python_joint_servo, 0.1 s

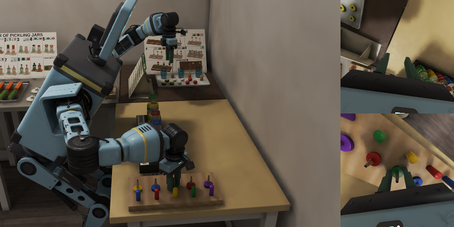R joints 132 74 -100 107 -88 87 -109, 475 -422 39, -1 0 -100, -62 -79 0, 31. L joints 149 62 -82 105 111 -114 69, 449 339 260, 0 -1 -100, 34 -94 1, 42. Torso joints 297. Base. Camera 466 -1449 861, -1 89 -46, 100 1 1
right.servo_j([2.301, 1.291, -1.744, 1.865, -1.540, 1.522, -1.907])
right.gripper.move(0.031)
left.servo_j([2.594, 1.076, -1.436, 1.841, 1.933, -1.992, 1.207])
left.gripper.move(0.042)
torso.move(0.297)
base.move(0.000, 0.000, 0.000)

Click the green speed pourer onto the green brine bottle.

right.servo_j([2.312, 1.292, -1.734, 1.866, -1.532, 1.541, -1.908])
right.gripper.move(0.000)
